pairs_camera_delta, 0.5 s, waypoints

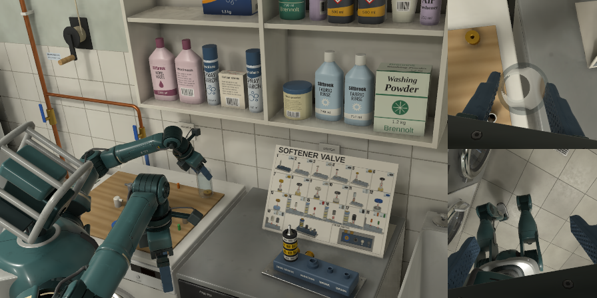R -131 266 1157, 9 89 45, 20 43 -88, 110. L -73 86 1833, 45 60 67, 64 30 -70, 53. Base. Camera 1092, -9 -89 -45

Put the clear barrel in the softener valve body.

R: position x=+0 y=+0 z=+0 | L: position x=+120 y=+21 z=-155 rotation rx=+0.5 ry=+7.4 rz=+3.6 grip=-6 | base forward=+0 left=+0 turn_left=+0.0
